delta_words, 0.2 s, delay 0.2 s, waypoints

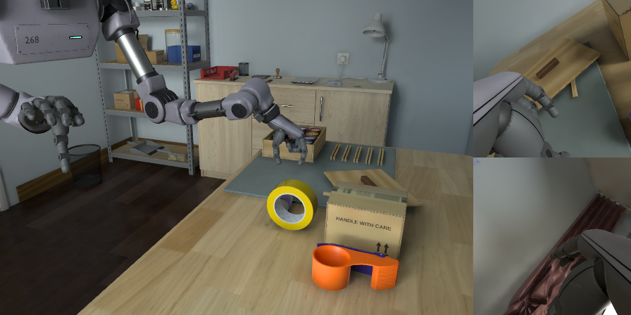R -293 200 623, 49 53 -69, 40 -84 -36, 96, tips 15 -12 123, 26 105 124, 5 106 125, -16 106 122, -40 102 103. L 150 395 1044, 0 100 0, -100 0 3, 29, tips 15 -16 124, 23 -77 126, 5 -43 74, -11 -40 66, -27 -37 59. Base. Camera 496, -1 35 94, 100 2 0

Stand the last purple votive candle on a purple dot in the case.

R right 0 tipaway 0 L left 20 down 10 near 90 cw 3 close 1t499500500i500499500m500500500r500499499l500500499 B500500500
